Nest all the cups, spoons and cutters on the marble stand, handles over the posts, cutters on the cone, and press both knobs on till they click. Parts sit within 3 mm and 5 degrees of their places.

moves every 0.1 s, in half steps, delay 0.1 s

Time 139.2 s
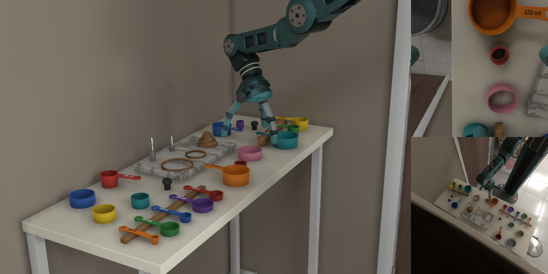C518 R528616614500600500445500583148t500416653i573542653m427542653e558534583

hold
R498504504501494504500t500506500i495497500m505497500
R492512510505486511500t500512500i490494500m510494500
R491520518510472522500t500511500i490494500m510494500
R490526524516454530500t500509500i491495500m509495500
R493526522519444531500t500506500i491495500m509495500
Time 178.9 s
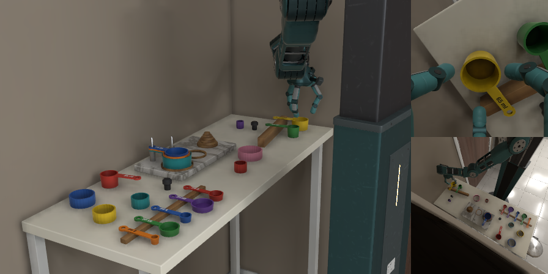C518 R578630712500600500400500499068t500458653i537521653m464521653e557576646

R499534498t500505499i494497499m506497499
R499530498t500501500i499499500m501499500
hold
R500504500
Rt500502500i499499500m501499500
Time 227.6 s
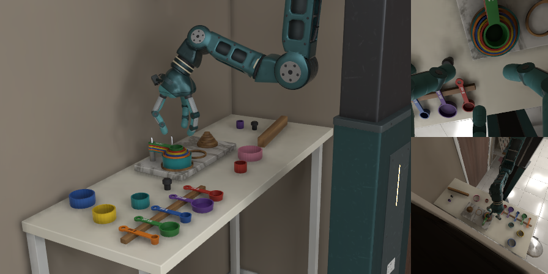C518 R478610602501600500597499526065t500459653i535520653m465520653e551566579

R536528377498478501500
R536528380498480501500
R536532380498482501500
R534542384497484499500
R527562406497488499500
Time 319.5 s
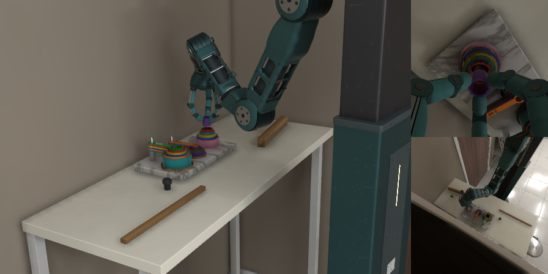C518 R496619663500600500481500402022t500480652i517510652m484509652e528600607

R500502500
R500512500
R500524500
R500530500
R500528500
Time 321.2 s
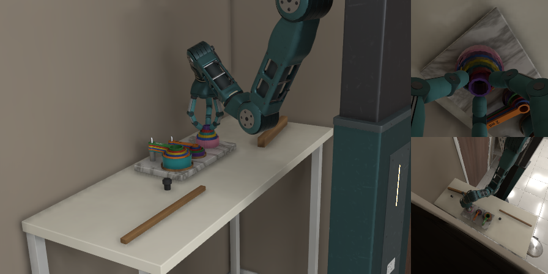C518 R495625663500600500481500402030t500476652i520511651m480511652e530602604

Ri501501500m499501500
R500490500t500499500m499501500
R499474498
R492468481500494500500
R482478449500486500500i501500501
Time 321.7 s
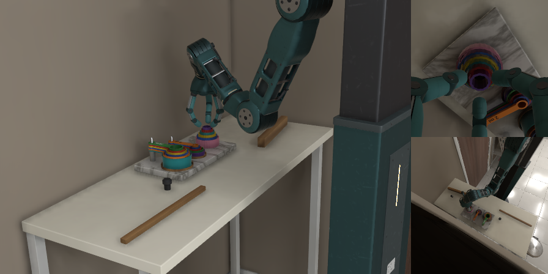C518 R495622663500600500481500402035t500474652i522513652m478513652e529602605

R470488418500478500500i500500501
R462494400500470500500
R460500389499462498500
R458502388499460498500
R458500390498462501500
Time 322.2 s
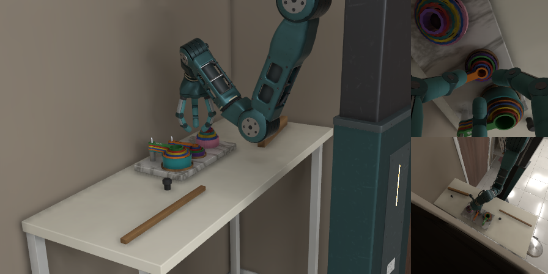C518 R486619638500600501508501400035t500474652i522513653m478513652e529604595

R458500390498464501500
R458502390497472499500
R457500389497484499500
R457502389499492503500
R458508390501496504500
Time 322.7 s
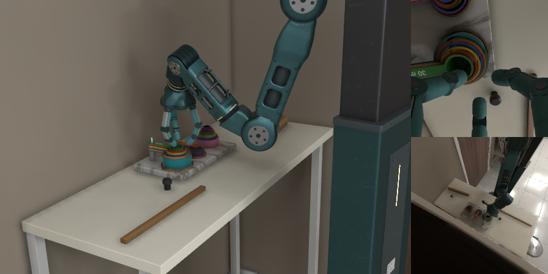C518 R475619609500600501532501405035t500474652i522513653m478513652e529606583

R465526405
R473550429497500499500
R482560457496502498500
R492552481496502498500
R498534494
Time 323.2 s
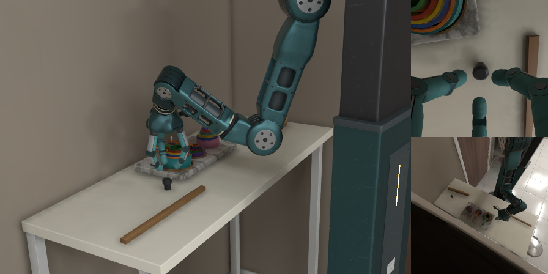C518 R468630589500600501532501405035t500474652i522513653m478513652e529606576

hold
R500502500
hold
hold
R500514500
R500526500t500502500i498499500m501499500
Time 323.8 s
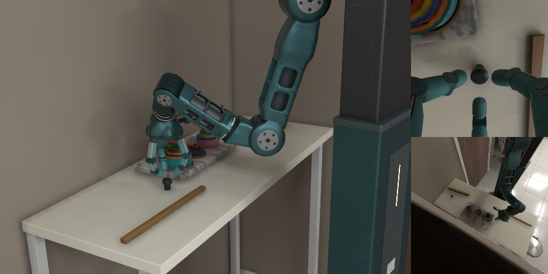C518 R467633589500600500532500405035t500474652i522513653m478513652e531607576

R500532500t500504499i495497498m504498499
R500530500t500502500i499499500m501499500
R500520500t500504499i495497498m504497499
Rt500499501i501501501m499500501
hold
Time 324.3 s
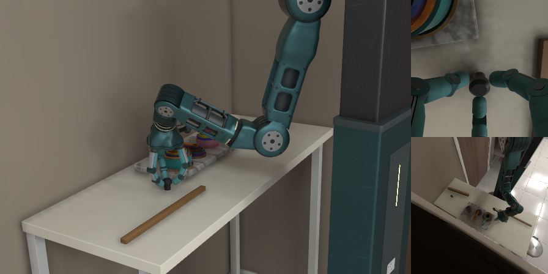C518 R467640589500600500532500405028t500477652i519511652m480511652e534607576

Rt500501501i499500501m501500501
Rt500505500i496498500m504498500
Rt500506500
Rt500506500i495497500m505497500
Rt500505498i494496497m506496497
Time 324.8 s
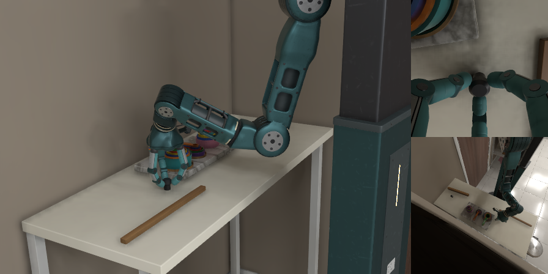C518 R467640589500600500532500405023t500481653i517510653m482510653e534607576

Rt500515492i481489489m519489489
Rt500524485i471483478m530483478
Rt500526483i468482475m532482475
R500498500t500525485
R500484500t500525485i469482476m531482476
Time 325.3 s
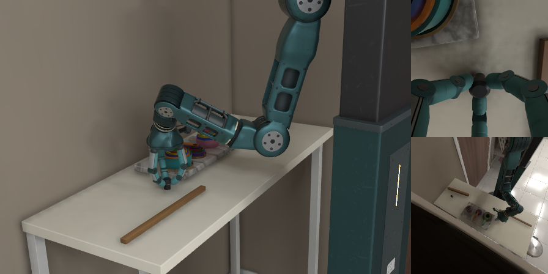C518 R467640589500600500532500405018t500483652i515509652m484509652e534607576

R500466500
R498442504
R496422512
R491412533505496504500
R485414552507496507500
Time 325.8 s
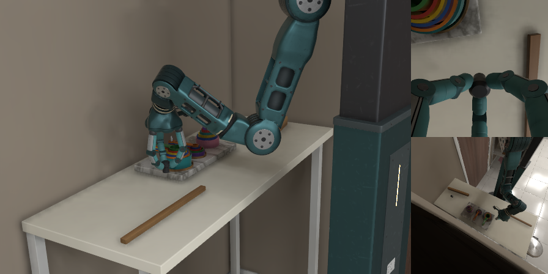C518 R467626591499600500532500405018t500483652i515509652m484509652e528606576

R478434576502504503500
R471460595499512498500
R468482608497514495500
R466494609497514495500
R469500599498508497500
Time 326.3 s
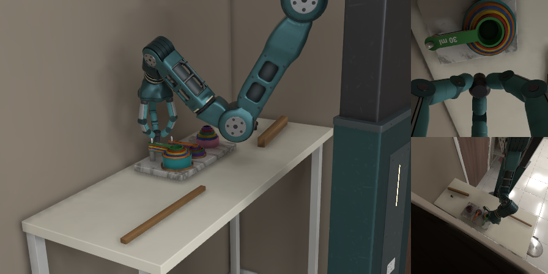C518 R460613614499600500526501403018t500483652i515509652m484509652e515600585

R475502583
R482506559
R490512534
R495510513
R498504504
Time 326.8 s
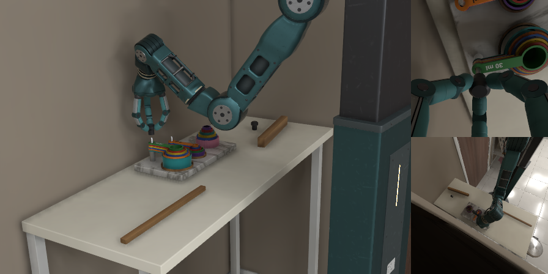C518 R455615631500600500524500403018t500483652i515509652m484509652e509595595

hold
hold
R502510499
R502520499
R500522500
R500518500
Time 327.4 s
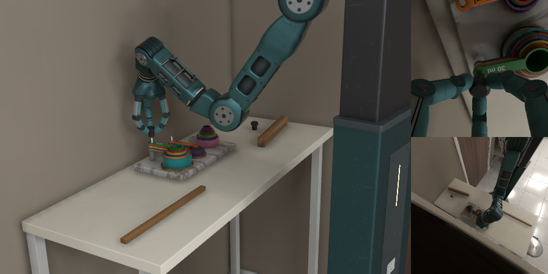C518 R455617631500600500524500403018t500483652i515509652m484509652e510596594

R500516500
R500514500
R500512500
R500514500
R500518500
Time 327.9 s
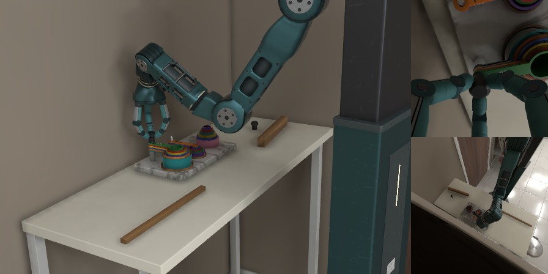C518 R455620631500600500524500403018t500483652i515509651m484509651e512597594

R500522500
hold
hold
R500514500
R500508500
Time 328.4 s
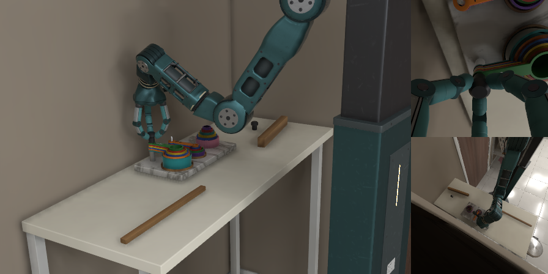C518 R455621631499600501524501403018t500483651i515509651m485509651e512597594

R500502500
R500498500
R500496500
hold
R500496500
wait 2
R500498500
R500500500t500519490i476486484m524486484
Rt500507497i491495496m509495496
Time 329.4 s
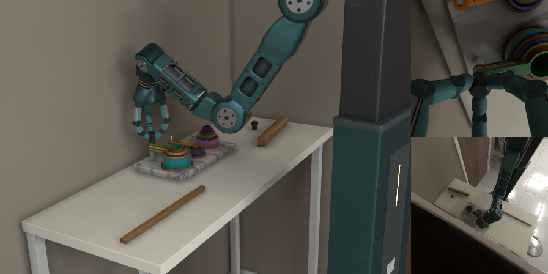C518 R455621631500600500524500403018t500483651i515509651m485509651e512597594

Rt500499500i500500501m500500501
Rt500499500i501500500m499500500
Rt500499499i501501499m499501499
Rt500498499i501501499m499501499
Rt500496500i504502500m496502500
Rt500495500i505503500m496503500
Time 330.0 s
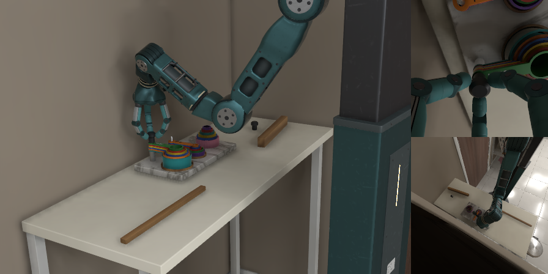C518 R455621631500600500524500403025t500479651i518510652m482511652e512597594

Rt500496501m497502501
Ri502501501
R500498500
R500482500
R503466505
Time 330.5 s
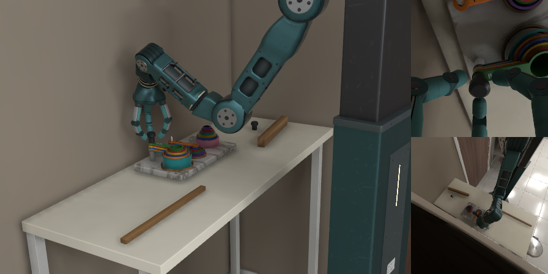C518 R455620631500600500524500403035t500474652i522513653m478513653e512597594

R525462526500502500500
R550468551500506500500
R571480570499510498500
R584494583499512498500
R589500586500514500500
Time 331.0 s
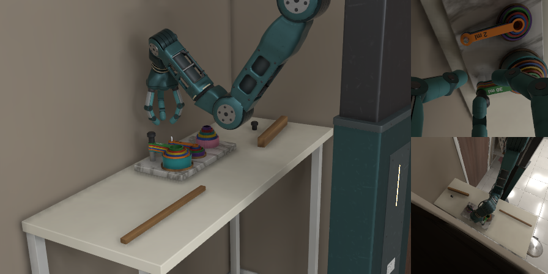C518 R466612643500600500519500402035t500474652i522513653m478513653e513596599

R587500586502514499500
R587500586502516499500
R588500588502516499500
R588500588500516500500
R587500586500518500500
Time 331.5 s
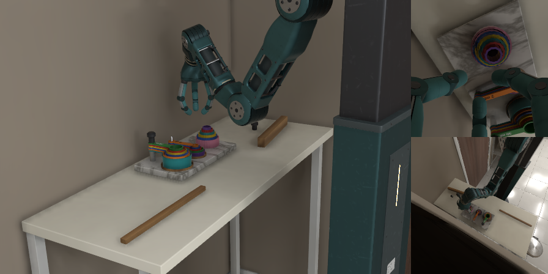C518 R490612666500600500505500400035t500474652i522513653m478513653e523597610

R587500586502518499500
R585500587502516499500
R585500587502516499500
R587498586502516499500
R587500586502514499500
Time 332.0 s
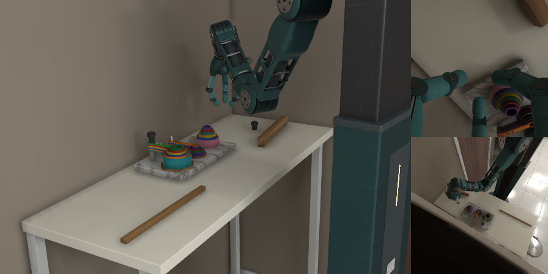C518 R513613690500600499489499401035t500474652i522513653m478513653e532594622

R587504586502512499500
R583522581503508501500
R576544574503506501500
R555568554
R533580533
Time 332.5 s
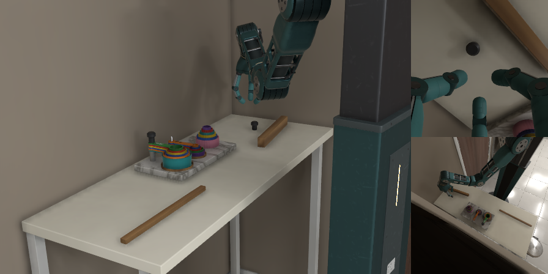C518 R535619711500600500480500402034t500474652i522513653m478513653e542587634

R514570517
R503550505
R499528498
R499510498
R498500501500500500500
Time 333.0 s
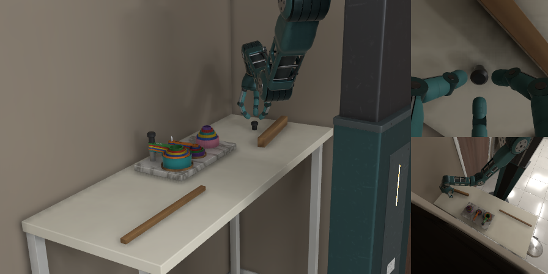C518 R538633715500600500480500402034t500474652i522513653m478513653e545589633

hold
hold
R499514498
R499528498t500502500i498499500m501499500
R499534498t500503499i495497498m505497498
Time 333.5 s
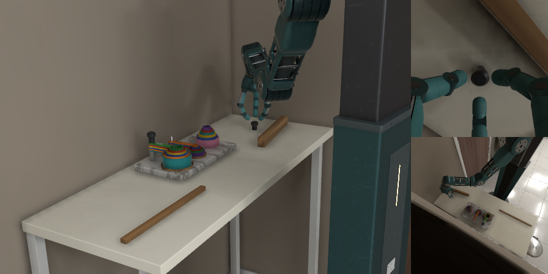C518 R538635715500600500480500402034t500474652i522513653m478513653e545589633

R499530498t500502500i498499500m502499500
R499518498t500506500i494497500m506497500
Rt500508500i494497500m506497500
R500500500t500509497i488493495m511493495
Rt500517491i477487485m523487485
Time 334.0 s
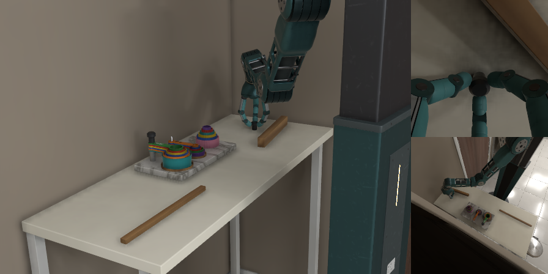C518 R538640715500600500480500402023t500481653i517510653m483510653e545589632

Rt500525484i468481475m532482475
R500498500i469482476m531482477
R500482500t500523486
R497460499m530483478
R491430494
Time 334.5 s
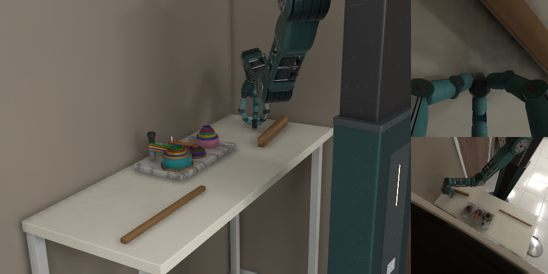C518 R538637714500600500480500402019t500482651i515509651m485509651e545589632

R480412482
R457412462
R434428441
R417456426
R409482417
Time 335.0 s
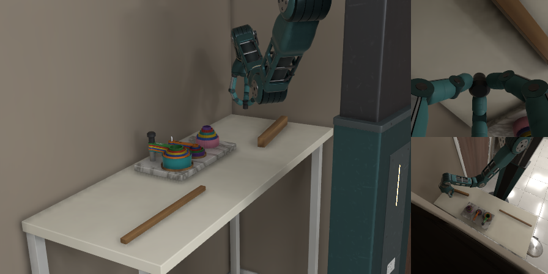C518 R527617705500600501480501402019t500482651i515509651m485509651e540589631

R405496415
R405500415
R405500415
R405502413
R406502414
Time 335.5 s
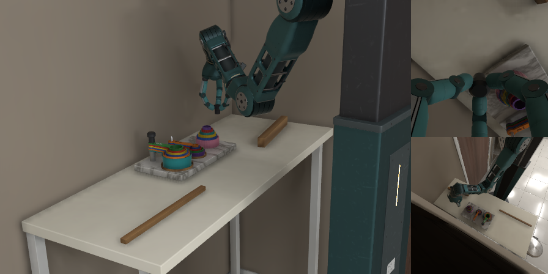C518 R502616682500600501480501402019t500482651i515509651m485509651e529595620

R406500417
R406500417
R409500417
R415502423
R424508433
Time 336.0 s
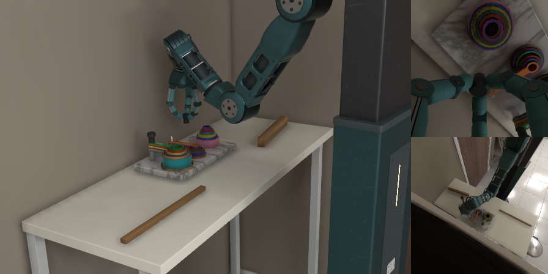C518 R477616660500600501480501402019t500482651i515509651m485509651e518595609

R449522455
R478530479
R494522495
R500508500
hold
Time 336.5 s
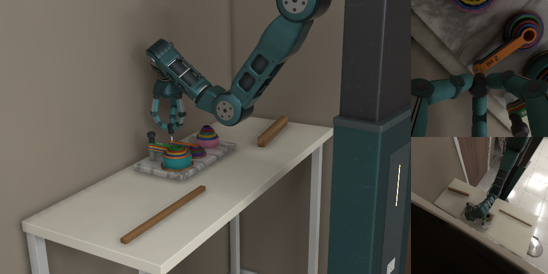C518 R468621652500600500480500402019t500482651i515509651m485509651e513595603

hold
R500510500
R500518500
R500522500
R500518500
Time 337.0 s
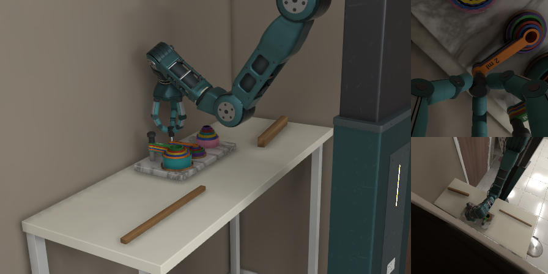C518 R468624651500600500480500402019t500482651i515509651m485509651e514596603

R500516500
R500512500
R500512500
R500512500
R500516500
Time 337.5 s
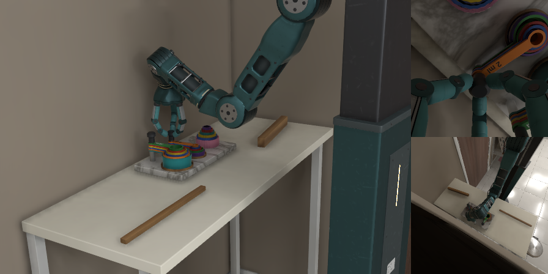C518 R468627652500600500480500402019t500482651i515509651m485509651e515596602

R500520500
R500520500
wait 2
R500512500
R500508500
R500502500
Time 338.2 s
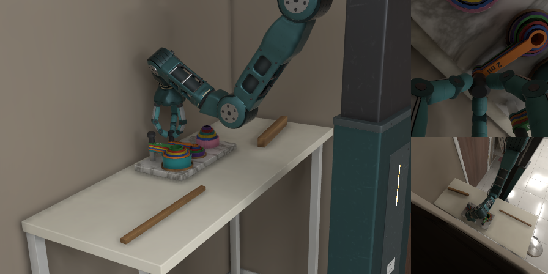C518 R468627652499600501480501402019t500482651i515509651m485509651e515597602

R500496500
R500496500
R500494500
hold
hold
R500498500
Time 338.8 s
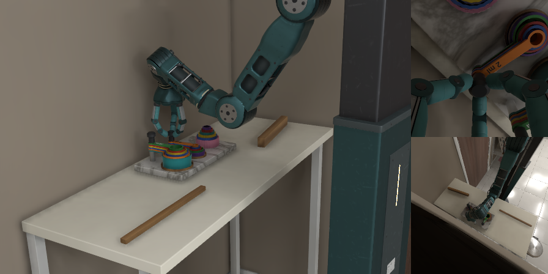C518 R468627652500600500480500402019t500482651i515509651m485509651e515597602

R500500500t500518490i476486484m524486484
Rt500506497i491495496m509495496
Rt500499500i501500500m499500500
Rt500499500
Rt500499500i501501500m499501500
Rt500498500i501501500m499501500
Rt500498500i502501500m498501500
hold
Ri502501500m498501500
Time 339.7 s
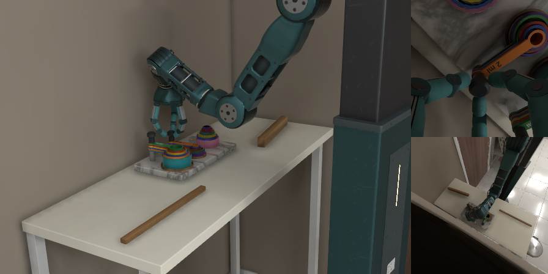C518 R468627652500600500480500402027t500478651i519511652m481511652e515597602

Rt500498500i502501500m498501500
R500498500t500497501i502501501m498501501
R500482500i502501500m498501500
R499464498t500496501i504502500m496502500
R493442486500498500500t500491500i508505500m492505500
R483430465500494500500t500490500i509505500m491505500
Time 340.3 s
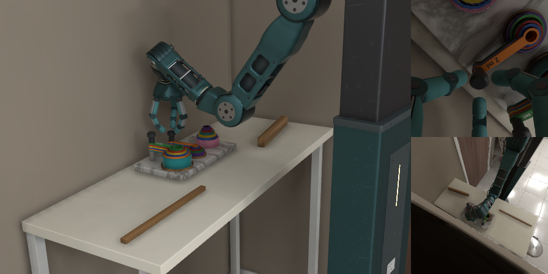C518 R468621651500600500480500402036t500473652i523513652m477513652e514596603

R468448432500486500500
R455476404499476498500m496502500
R449492392499468498500
R448498390500464500500
R450500389500462500500
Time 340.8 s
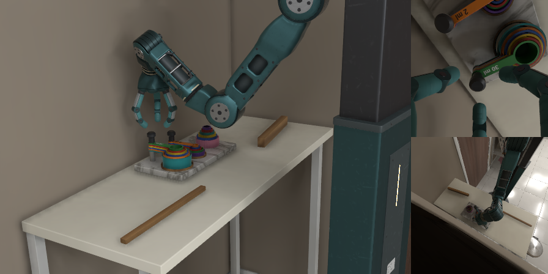C518 R457612629500600500500500400054t500465652i531518652m469518652e507594595

R450500393498462501500
R453498401498468501500
R459498414498474501500
R469498434500484500500
R479500456499492498500
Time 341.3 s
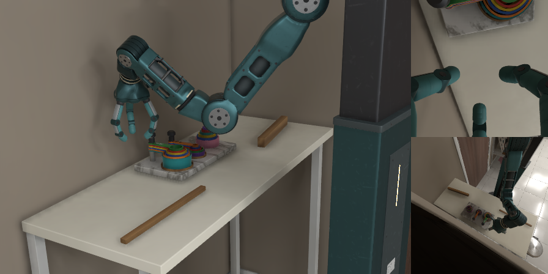C518 R445612603500600501530501405054t500465652i531518652m469518652e504593582

R490500478497496499500
R497500495498498501500
hold
R501500502
hold
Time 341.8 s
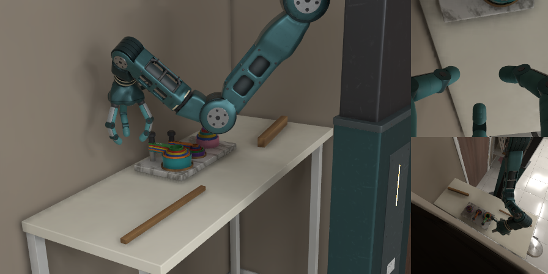C518 R443612599500600500532500405054t500465652i531518652m469518652e502592580

hold
hold
hold
hold
hold
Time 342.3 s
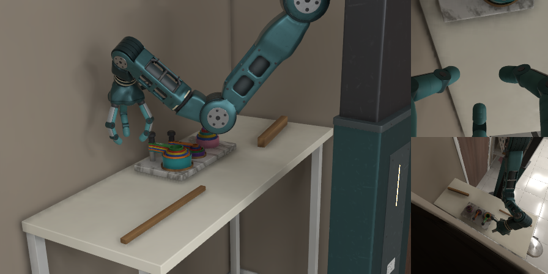C518 R443612599500600500532500405054t500465652i531518652m469518652e502593580

hold
hold
hold
hold
hold
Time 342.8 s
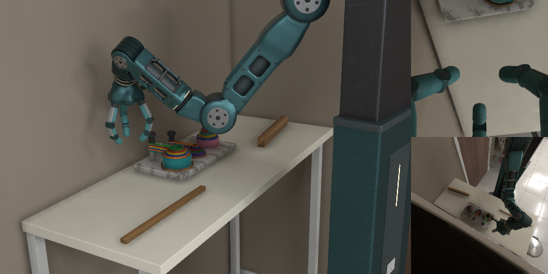C518 R443612599500600500532500405054t500465652i531518652m469518652e502593580

done
